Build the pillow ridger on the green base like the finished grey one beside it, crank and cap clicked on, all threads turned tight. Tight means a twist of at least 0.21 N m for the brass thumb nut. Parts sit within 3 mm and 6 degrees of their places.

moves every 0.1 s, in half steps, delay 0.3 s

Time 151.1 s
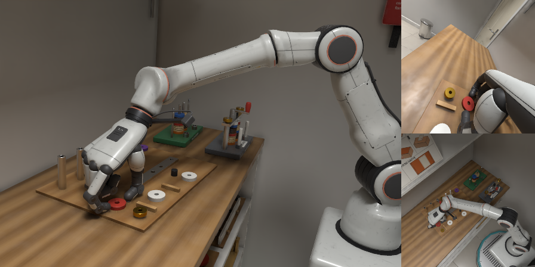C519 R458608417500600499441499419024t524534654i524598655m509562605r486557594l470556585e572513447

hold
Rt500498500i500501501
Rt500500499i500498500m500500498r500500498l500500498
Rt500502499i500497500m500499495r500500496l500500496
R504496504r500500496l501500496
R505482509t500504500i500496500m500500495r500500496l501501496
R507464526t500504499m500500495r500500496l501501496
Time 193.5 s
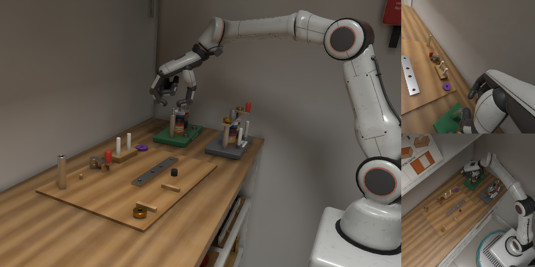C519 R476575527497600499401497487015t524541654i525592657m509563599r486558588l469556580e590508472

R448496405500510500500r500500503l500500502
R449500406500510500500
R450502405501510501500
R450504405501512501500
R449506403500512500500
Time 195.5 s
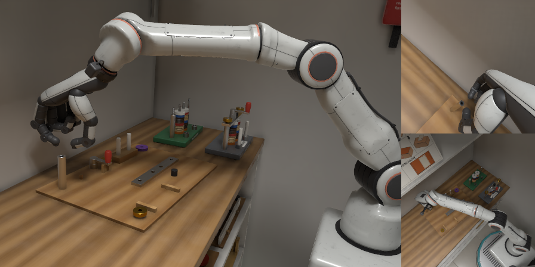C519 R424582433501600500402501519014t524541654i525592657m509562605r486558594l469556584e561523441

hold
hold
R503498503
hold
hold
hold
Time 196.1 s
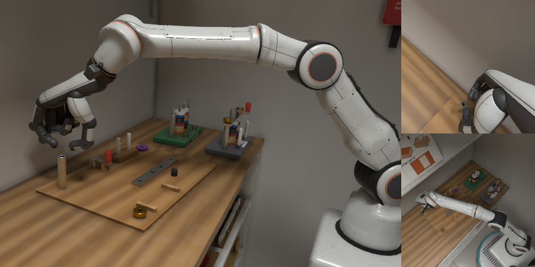C519 R424583433500600500402500519014t524541654i525592657m509562605r486558594l469556584e561522441

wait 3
R499508499
R495522497
R495534497
R499534501
R501524501501500501500
R503516500
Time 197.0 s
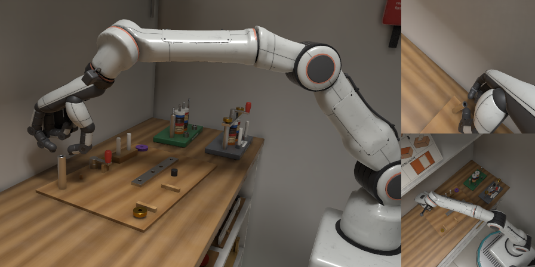C519 R423586432500600500402500519014t524541654i525592657m509562605r486558594l469556584e560523441

R503506500
hold
hold
hold
Rt500503500i500497500
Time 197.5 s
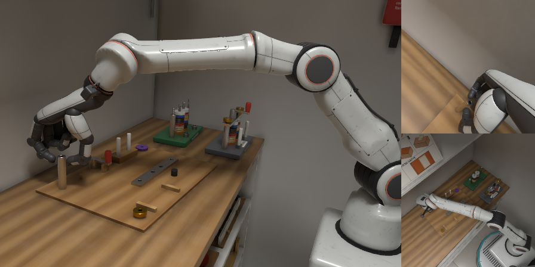C519 R422592432500600500402500519014t524541654i525592657m509562605r486558594l469556584e559524441

Rt500505500i500495500
Ri500495500
Ri500495500
Rt500502500i500495500
Rt500502500i501495500
Rt500503500i501495500
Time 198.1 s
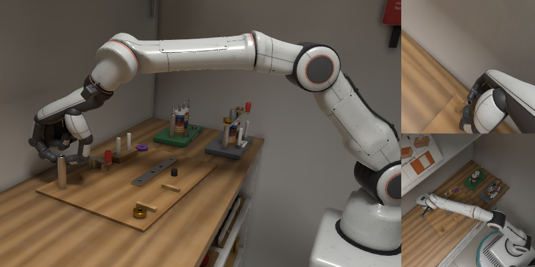C519 R422592432500600500402500519008t524546654i525587657m509562605r486558594l469556584e559524441

Rt500499500i500499499
Rt500502499i500497498m500500499r500500499l501500499
Rt501505497i501495496m500499495r500500496l501501496
R503494500t501507497i501494497
R503480500m500500495r500500496l501501496
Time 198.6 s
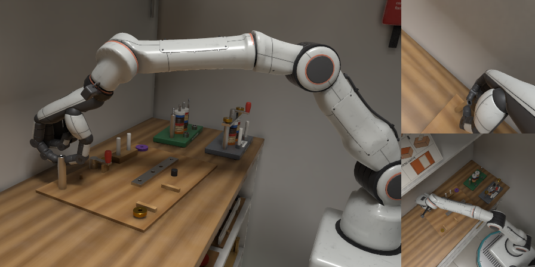C519 R422592432500600500402500519005t524546655i526583657m509562605r486558594l469556584e559524441

R504464504t501507498i501493498m500500495r500500496l501501497
R514456522r500500496l501501497
R526454544500502500500m500500496r500501496l500501497
R536454567500508500500m500500496r500501496l500500497
R543454585500512500500m500500496r500501496l500500497
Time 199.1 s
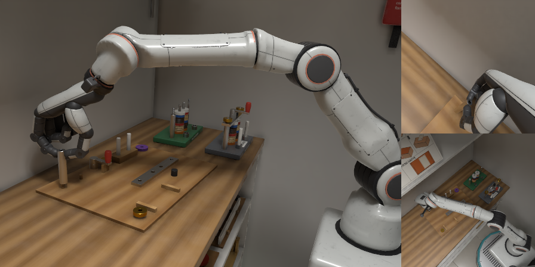C519 R423587433500600500402500519002t525548654i526582656m509561597r486558587l470558579e560523441

R547456592499514499500m500501496r499501496l500501497
R550460595499516499500
R550466592501518499500m500502498r499502498l500501498
R552466595501520499500
R551468594501522499500
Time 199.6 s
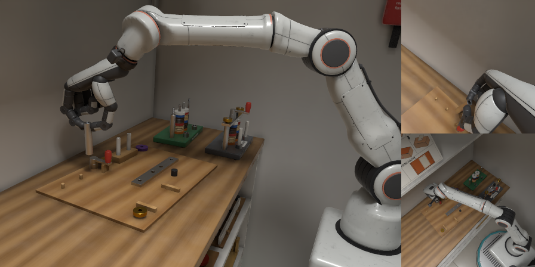C519 R433576454499600500404500528002t525548654i526582657m509562591r486559581l469559574e569515447

R551470597501522499500
R550474595501522499500
R549474598501524499500
R550476595501522499500
R551476597501524499500
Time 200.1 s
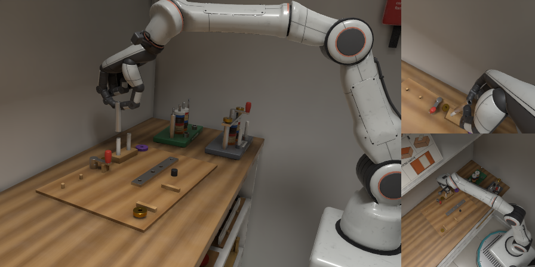C519 R446568480499600500411499546003t525548654i526582657m509564590r485560580l469559572e580509453

R552478598501524499500
R550480595501522499500
R550482595501522499500
R551482597501524499500
R551482599501524499500
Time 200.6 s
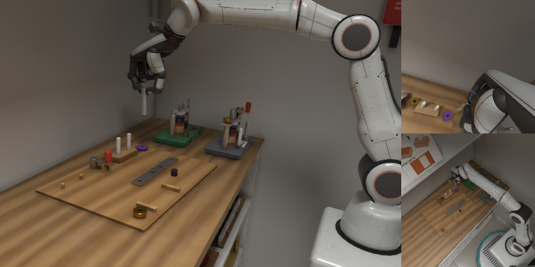C519 R461561509499600500425500566003t525548654i526582657m509564590r485560580l469559572e587506458

R549486598501522499500
R549488598501520499500
R551488597501520499500
R551490597501518499500
R551494597501518499500
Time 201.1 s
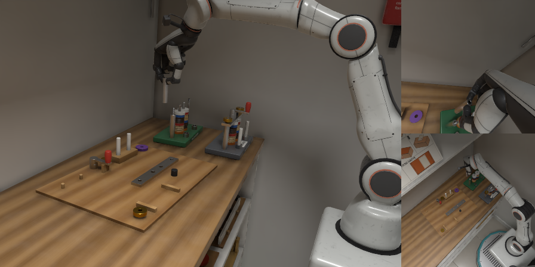C519 R473558534499600499440500580003t525548654i526582657m509564590r485560580l469559572e589506463

R551498597501516499500
R548500591501514499500
R538504573
R527506551503502500500
R518506529
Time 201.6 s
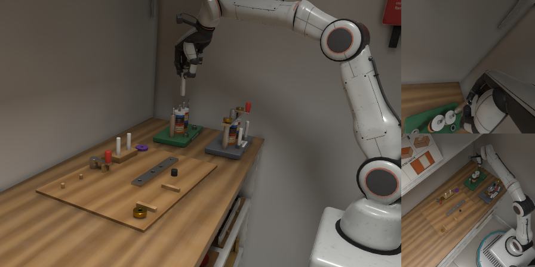C519 R486556561500600499454501589003t525548654i526582657m509564590r485560580l469559572e588509471

R509506513
R504504504
hold
hold
hold
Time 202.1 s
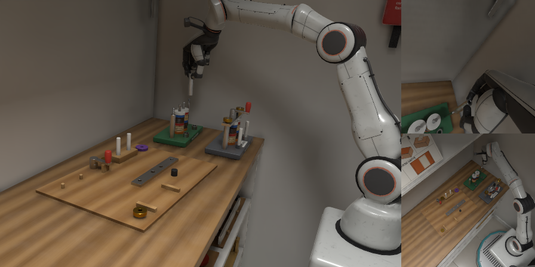C519 R492559572500600500456500590003t525548654i526582657m509564590r485560580l469559572e588511477

hold
R500498497
R500498494
hold
hold
hold
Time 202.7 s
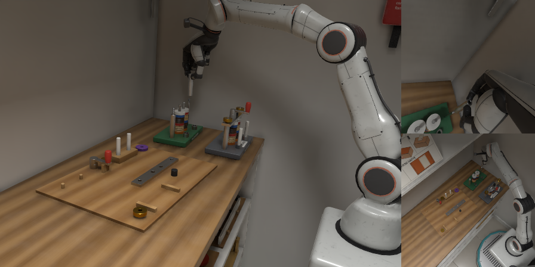C519 R492559571500600500456500590003t525548654i526582657m509564590r485560580l469559572e588511476

hold
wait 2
R503506500503502503500
R504512499502502506500
R504512499
R503510500501500501500
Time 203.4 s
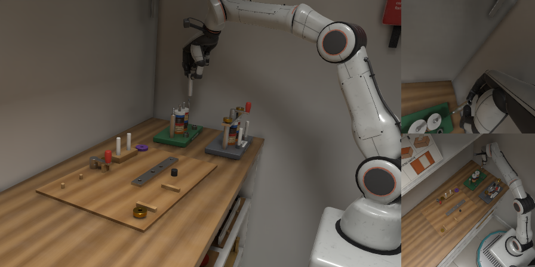C519 R491559571500600501456499590003t525548654i526582657m509564590r485560580l469559572e588510476

R501512499
R500512497
hold
R501500499
hold
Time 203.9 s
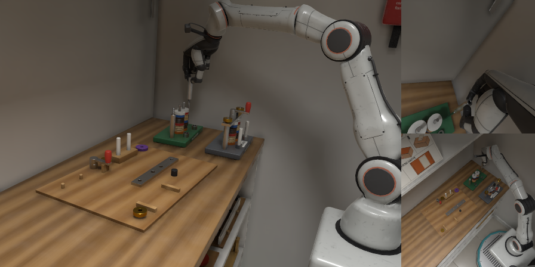C519 R492562571498600502456498590003t525548654i526582657m509564590r485560580l469559572e590509475

hold
R501512499
R501528499
R501544499
R503550500
R504556499
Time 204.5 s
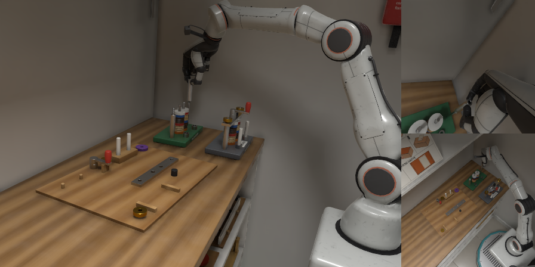C519 R492564571498600502456497590003t525548654i526582657m509564590r485560580l469559572e590509474

R503556497
R501554499
R501550499
R501538499
R501522499t501506498i501495498m500500499r500501499
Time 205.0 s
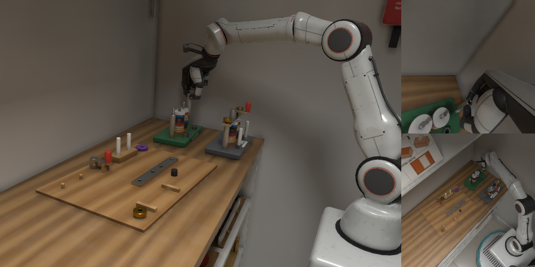C519 R492579571498600501456498590003t525548654i526581657m509564590r485560580l469559572e590509474

R501510499t500502499i500498499m500500499
Rt500499500i500501500m500500501r500499500
Ri500501500m500500501r500499500
R503502500t500498500i500502500
Rt500497500i500502500
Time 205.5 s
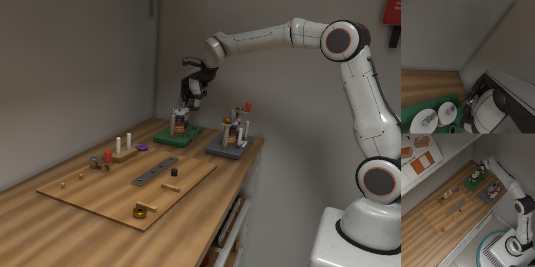C519 R492588571498600502456497590003t525548654i526582657m509564589r486561580l469559572e589509475

R501496499t500495500i499504500
R500480500t500497500i499505500m500499502r500500502l500499502
R500462500t500501500m500499508r500499505
R501448499m500498510l501497507
R500442494m499499510r500498509l501499504
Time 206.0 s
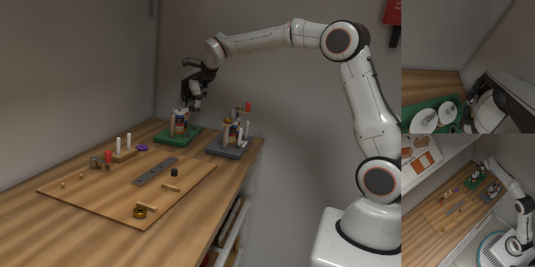C519 R492589571498600502456498590009t524544654i525585657m509564590r486560580l469559572e589510475

R492452475m499500507l501498507
R477464453m500500503r500499506l501499506
R466476431m500501503r500500503l501498504
R460486415r500500502l500500502
R455496407499500499500l500500501
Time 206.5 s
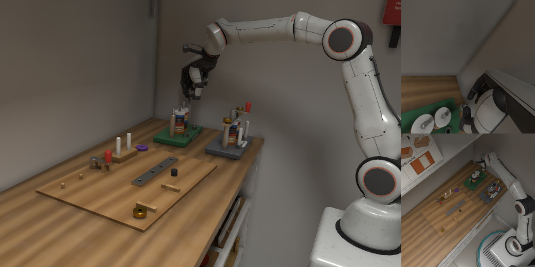C519 R491577569497600502456498590009t524545654i525589657m509561602r486557590l469557579e590509473

R455500407m500500501r500500501
R455504407499502499500
R456504408
R455508407
R457512410497500497500
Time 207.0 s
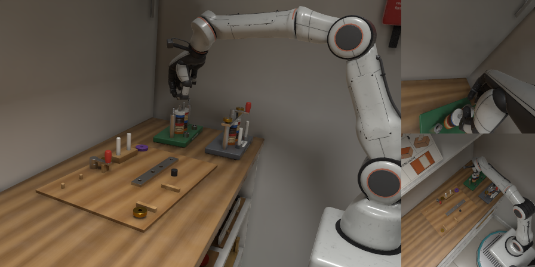C519 R479574546498600502457497590010t524545654i525590657m509562605r486557593l469555584e589507465

R456514408496502498500
R456514411
R457514410
R457518410499500499500
R458520417
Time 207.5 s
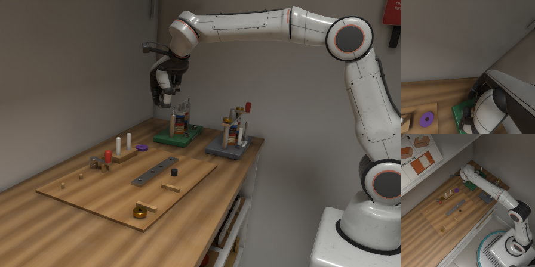C519 R467577521499600501459499591010t524545654i525590657m509562605r486557594l469555584e584508459

R461522420
R471522437
R480520456
R490514477
R498510491
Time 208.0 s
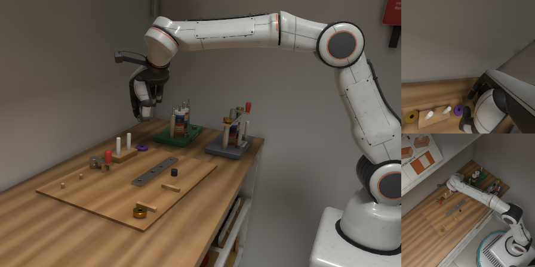C519 R455582497500600501459499591010t524545654i525590657m509562605r486557594l469555584e576511453

R501502499
hold
hold
hold
hold
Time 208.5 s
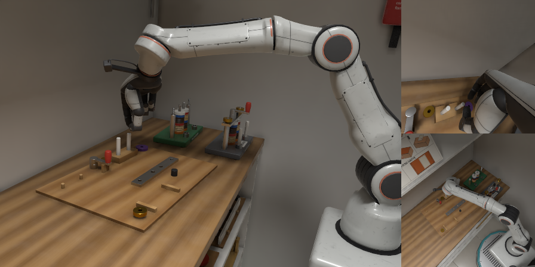C519 R452586490500600501459500591010t524545654i525590657m509562605r486557594l469555584e573513451

hold
R503498503
hold
hold
R504498502500502500500
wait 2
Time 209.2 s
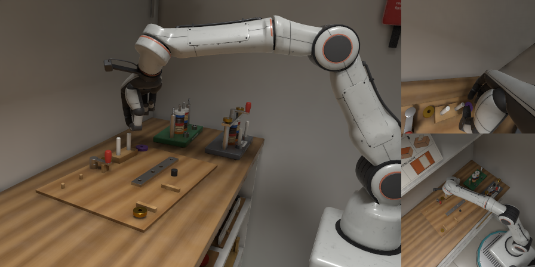C519 R452586491500600500459500591010t524545654i525590657m509562605r486557594l469555584e573513452

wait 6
R497508503
R493522504
R494532502
R499532501
R501524501
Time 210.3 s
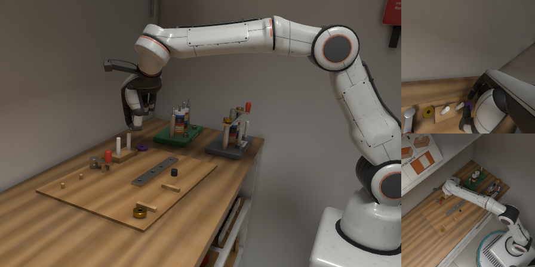C519 R451588491500600500460500591010t524545654i525590657m509562605r486557594l469555584e571514452

R504516502
R503508500
hold
hold
hold
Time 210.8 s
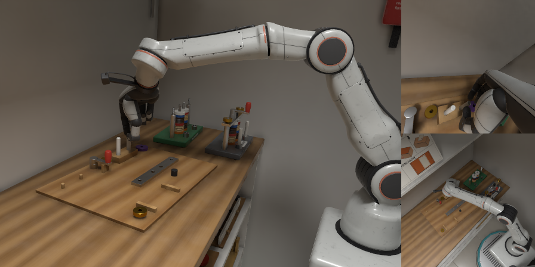C519 R450595491500600500460500591010t524545654i525590657m509562605r486557594l469555584e570515452

Rt500504500i501494499
hold
Ri501495500
Rt500502500i500495500
Rt500502500i500495500
Rt500503500i500495500
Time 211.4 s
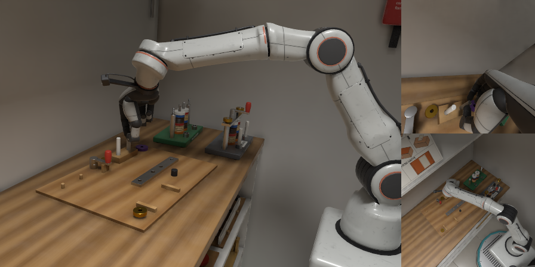C519 R450595491500600500460500591003t524548654i526584656m509562605r486557594l469555584e570515452

Rt500503500i501495500
Rt500500499i500499499
Rt501503498i501496497m500500497r500500498l501500498
Rt501506497i501494496m500499495r500500496l501501496
R503488503r500500496
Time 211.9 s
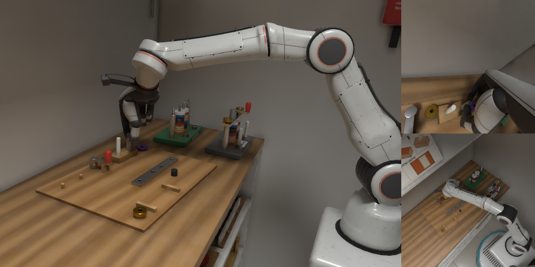C519 R450595491500600500460500591000t524550655i526580658m509562605r486557594l469555584e570515452

R503470503t501507498i501494497m500500495r500500496l501501496
R505446503m500500495r500500496l501501497
R511422509500504500500i501493497r500501496l501501497
R523410523500510500500m500500496r500501496l500501497
R537414539499514499500m500500496r500501496l500501497
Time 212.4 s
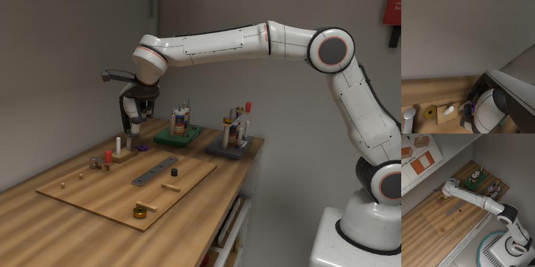C519 R450591491500600500460500591000t525551654i526579656m509561599r486557588l470557579e571514452

R552426553499520499500
R561438563500524500500m500501496r499501496l500501497
R567452569500526500500
R573464574499526499500
R575478575500526497500m500502498r500502499l500501499
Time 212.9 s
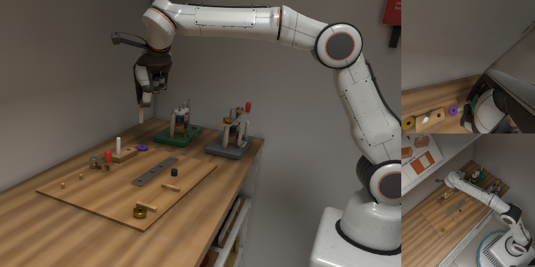C519 R461568502499600500474500597000t525551654i526579656m509561592r486558582l470558574e577511454

R576492580501528499500
R573512577501528499500
R572530572500526497500
R563550562500522497500
R551570551501520499500
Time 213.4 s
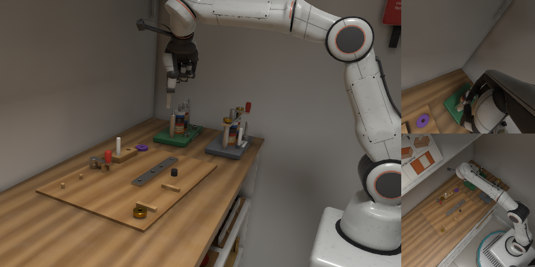C519 R478563521499600500497500600000t525551654i526579656m509564589r486560580l469560572e583508457

R536576535501518499500
R520566517501512499500
R511548506501506499500
R505530503
R503514500
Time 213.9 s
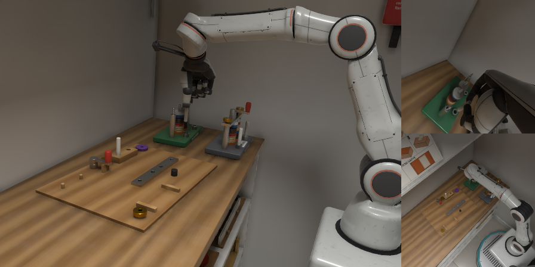C519 R491579535499600499515501599000t525551654i526579656m509564589r486560580l469560572e587507461

R501504499
hold
R503498500
hold
hold
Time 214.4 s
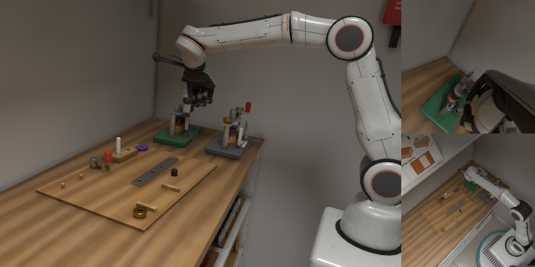C519 R492585535500600500517500599000t525551654i526579656m509564589r486560580l469560572e586507461

hold
hold
hold
hold
hold
R501500499
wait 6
R503504500503500500500
R504510499
R503512497
R503512500
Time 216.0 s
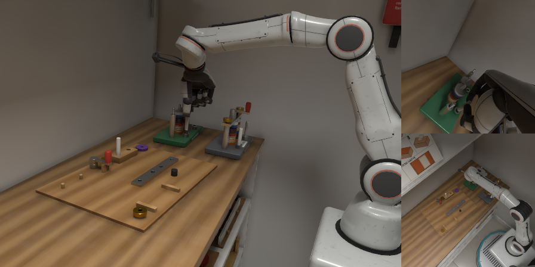C519 R492586535500600501517499599000t525551654i526579656m509564589r486560580l469560572e586507461

R503512500
R503510500
hold
hold
R501498499
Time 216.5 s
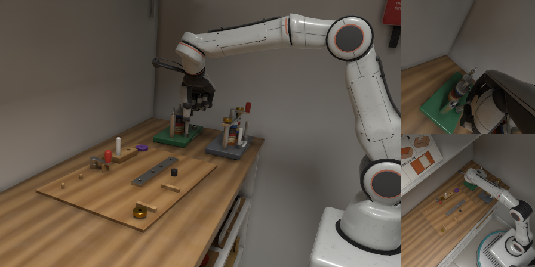C519 R492589535500600501517499599000t525551654i526579656m509564589r486560580l469560572e586507461

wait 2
R503506500
R503512500t501505498i501495498
Rt500502499i500498499
R501502499t500499500i500501500
Rt500499500i500501500
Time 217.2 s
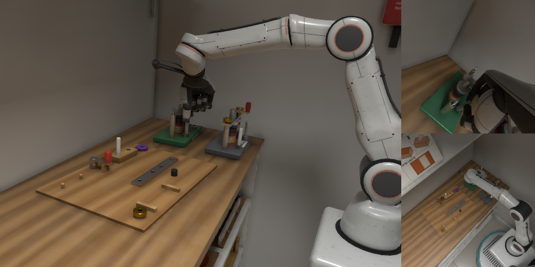C519 R492591535500600501517499599000t525551654i526579656m509564589r486560580l469560572e586507462

Rt500498500i500502500
Rt500498500i500502500
R503496500t500494500i499507499m500499503r500499502l500499502
R503480500i499507500m500499508r500496504l500500504
R501462499t500500501i499503500m500499508r500498508l500498505
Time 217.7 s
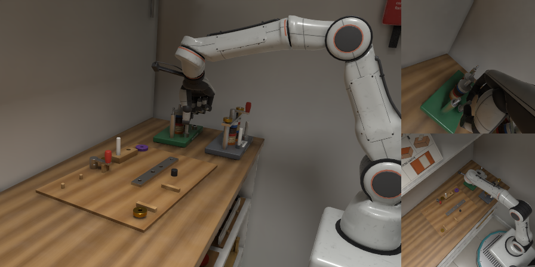C519 R492592535500600501517499599002t524549654i526581657m509564589r486560580l469560572e585507462

R494438490501498501500t500500501i500502500m500500509r500499506l501497508
R483426478500496500500i500501500m500500508r500500504l501498505
R466430455500492500500t500499500m500498506r500500503
R450450437499490499500m499499504r500500503l501500502
R441472427499488499500r500500503
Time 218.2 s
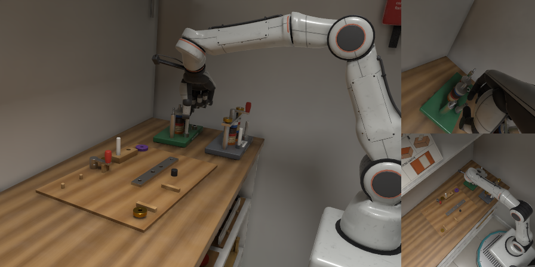C519 R491582534499600501516499599009t524545655i525588656m509563599r486557588l469557580e587507460

R437488423499486499500r500500503l500500502
R438500421500484500500m500501501r500500503l500499502
R437508420499484501500
R438516421499486501500
R437520423499484501500
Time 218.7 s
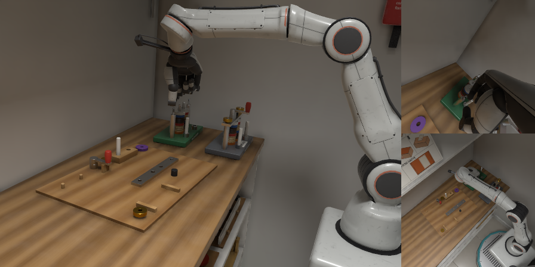C519 R476572515500600501505499600009t524545655i525589656m509561604r486557592l469557583e579510456

R438524424499484501500
R439526426497486503500
R443528430497488503500
R447528435499490501500
R461524449499494501500
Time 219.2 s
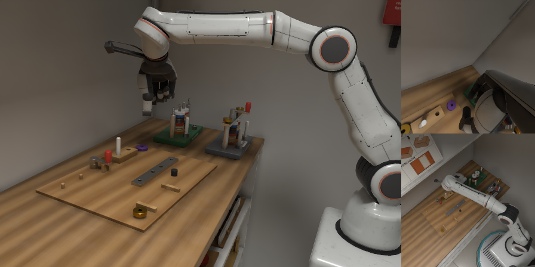C519 R459578494501600501491499600009t524545655i525589657m509562605r486557594l469556584e568516451

R474520464
R487514482
R493510493499498501500
hold
hold
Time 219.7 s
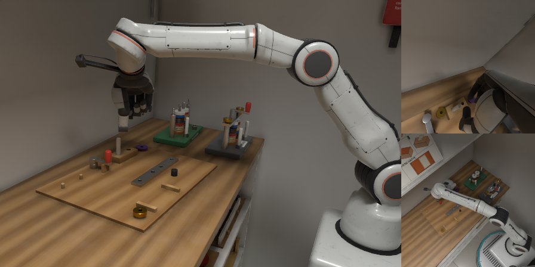C519 R447585479501600500485500599009t524545655i525589657m509562605r486557594l469556584e560523447

hold
hold
hold
hold
hold
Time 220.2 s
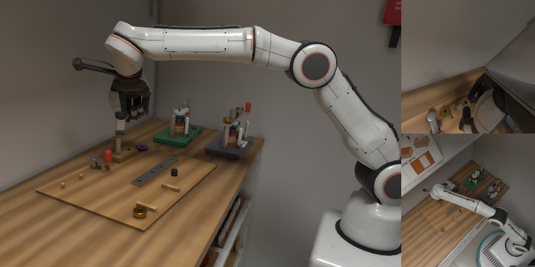C519 R446586479500600500484500599009t524545655i525589657m509562605r486557594l469556584e560523447

R501510504
R498522507
R498532507
R500532503
R503526500
R503516500
R503506500
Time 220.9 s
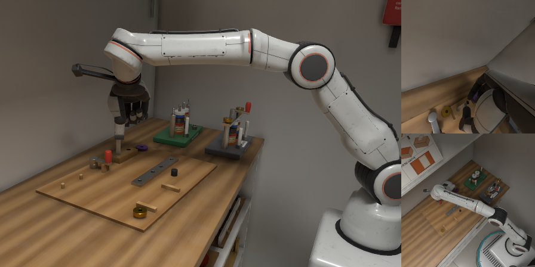C519 R445591480501600500484500599009t524545655i525589657m509562605r486557594l469556584e559524447

hold
hold
Rt500503500i500497500
Rt500505500i500495500
hold
Rt500503500i501495500
